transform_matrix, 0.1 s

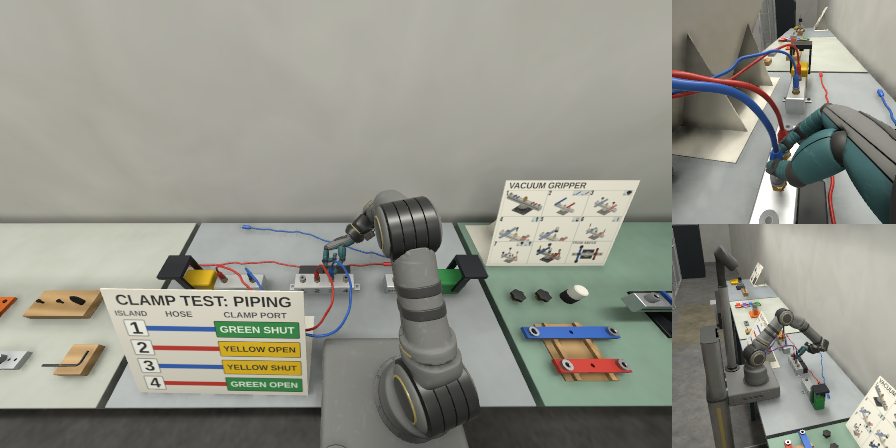R 357 168 106, -71 13 -69, 20 98 -2, 1, tips 12 30 104, 13 50 105, 6 38 53. Base. Camera 18 159 700, 66 0 -75, -1 -100 0
matrix: -0.673 0.199 -0.712 0.357 0.154 0.980 0.128 0.168 0.724 -0.023 -0.690 0.106; gripper: 0.001; thumb: 0.012 0.030 0.104; index: 0.013 0.050 0.105; middle: 0.006 0.038 0.053
base: 0.000 0.000 0.000

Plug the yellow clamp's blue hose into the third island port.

matrix: -0.673 0.199 -0.712 0.357 0.154 0.980 0.128 0.169 0.723 -0.024 -0.690 0.103; gripper: 0.000; thumb: 0.016 0.053 0.093; index: 0.018 0.027 0.093
